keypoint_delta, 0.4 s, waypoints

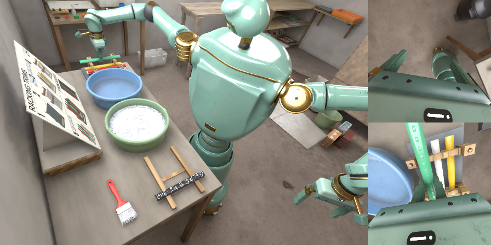R -383 617 1049, 1 100 -1, -53 2 85, 23. L 519 584 260, -1 100 -1, -96 0 29, 110. Base. Camera 1520, 11 70 70, 99 -15 0

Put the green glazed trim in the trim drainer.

R482501525487500522511499483 L500500500 B500500500
